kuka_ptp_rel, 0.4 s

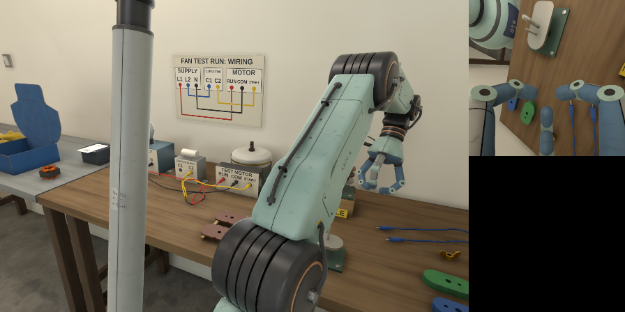R joints 17 35 65 2 104 -2, 433 -137 156, -54 15 -83, 80 -23 -56, 26, tips 0 -21 133, 18 10 132, -18 10 133. Torso joints 149. Base. Camera -325 -86 489, 85 41 -34, 44 -90 1

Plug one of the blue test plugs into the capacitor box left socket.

PTP_REL {A1 12.28, A2 7.69, A3 -7.80, A4 13.40, A5 -1.44, A6 19.07}
GRIP(26.1)
